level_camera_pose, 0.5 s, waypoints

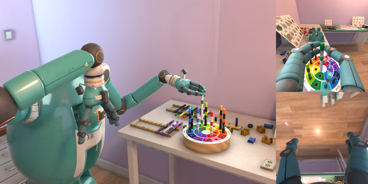R -143 430 893, 0 100 0, 60 1 80, 126, tips 0 -75 146, 12 74 147, -12 74 147. L 278 522 1433, 68 17 -71, -72 -1 -69, 8, tips 0 13 146, 12 -12 146, -12 -12 147. Base. Camera 764, -2 33 94, 100 5 0
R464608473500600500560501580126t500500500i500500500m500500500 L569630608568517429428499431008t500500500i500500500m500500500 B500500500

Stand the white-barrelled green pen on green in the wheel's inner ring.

R464607473499600500560501580126 L570637608568519429428501431000t500493497i500503499m500505498
